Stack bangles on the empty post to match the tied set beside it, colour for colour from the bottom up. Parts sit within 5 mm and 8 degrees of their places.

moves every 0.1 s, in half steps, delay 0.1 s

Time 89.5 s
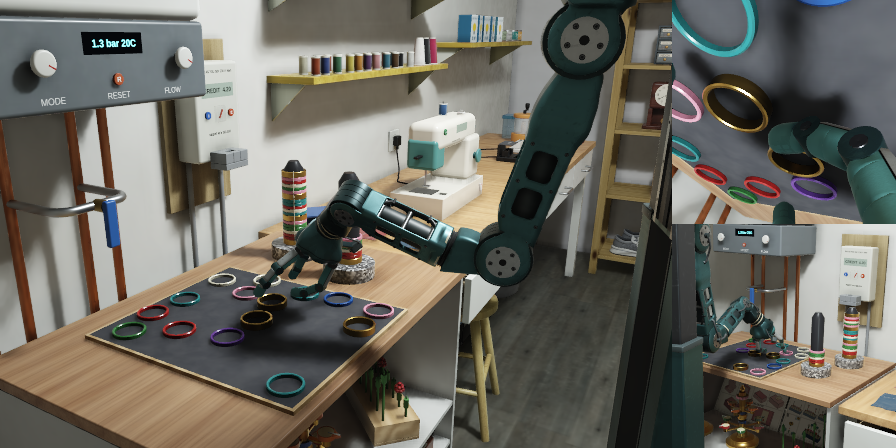C517 R481621520456590504511509401095t500419652i498499645m427542653e570586483

hold
hold
hold
R488500500500500504500
R476500497500500507500
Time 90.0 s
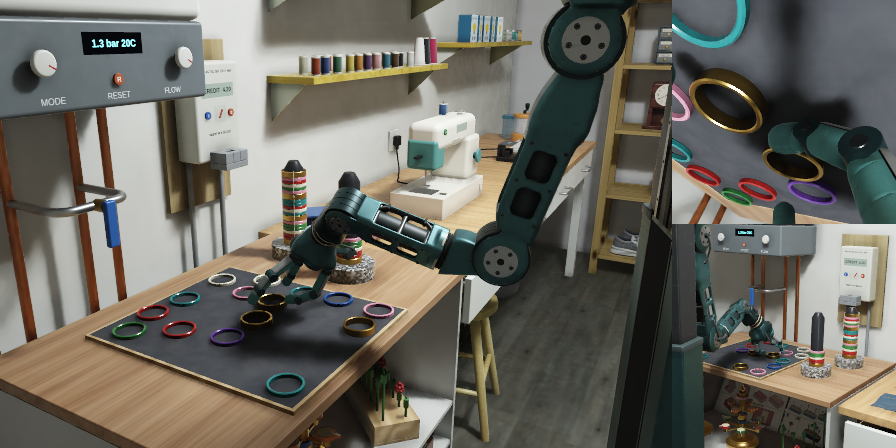C517 R479622519455589503512509401095t500419652i498499645m427542653e569585483

R467510497500500507500
R467522497
R478526498499500502500
R491524499
hold
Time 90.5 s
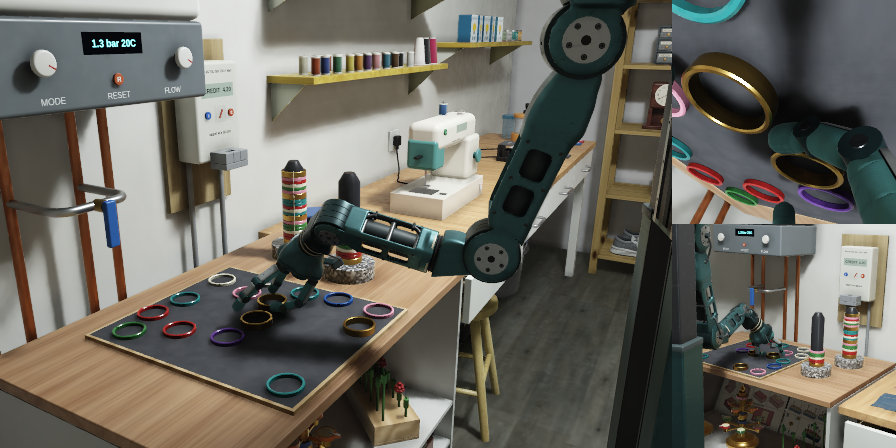C517 R471627518452588502512509401095t500419652i498499645m427542653e565584483

R502504501
R500500500
hold
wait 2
Rt500513501
hold
